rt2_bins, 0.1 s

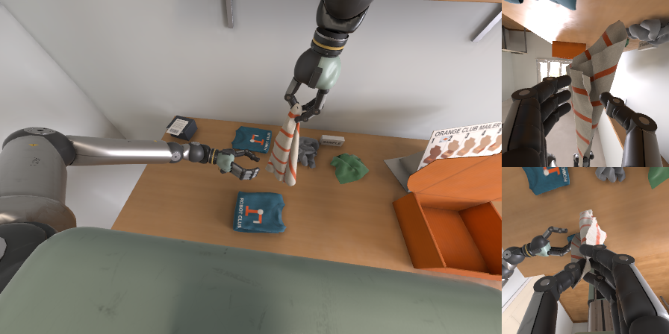R 500 -71 1271, -1 9 -100, -21 -97 -9, 0, tips 0 -4 143, 23 1 145, 0 11 148, -23 1 145. L 481 41 1017, 0 -98 -21, 100 0 0, 41, tips 0 30 145, 23 -28 147, 0 -28 147, -23 -28 147. Base. Head 7 57. Camera 124 10 1566, 53 7 -84, 13 -99 0

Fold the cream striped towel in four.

0 128 128 128 128 128 128 255 128 128 128 128 128 128 128 128 128 128 128 128 128 127 128 128 128 128 173 128 127 128 128 129 128 128 128 128 128 129 128 128 128 128 128 128
